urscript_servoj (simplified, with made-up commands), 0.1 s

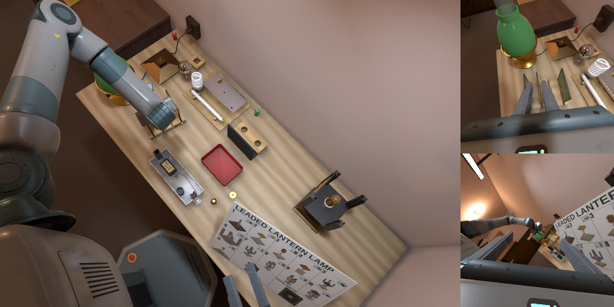R joints -15 17 3 121 -74 76 -15, 366 -83 1094, 13 99 4, 51 -3 -86, 128. L joints 69 72 -118 122 -140 93 161, 345 583 949, -5 64 -76, 100 8 0, 24. Torso joints 912. Base. Camera 334 -28 1927, 19 29 -94, 89 -46 3
right: servoj([-0.2556, 0.2900, 0.0575, 2.1078, -1.2850, 1.3316, -0.2651])
right: rq_move(0)
left: servoj([1.2042, 1.2645, -2.0573, 2.1249, -2.4515, 1.6212, 2.8180])
left: rq_move(206)
set_torso([0.912])
set_base([0.000, 0.000, 0.0000])

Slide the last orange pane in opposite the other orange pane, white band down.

left: servoj([1.1561, 1.2411, -2.0633, 2.0511, -2.4724, 1.5590, 2.8293])
set_base([0.000, 0.000, -0.0002])
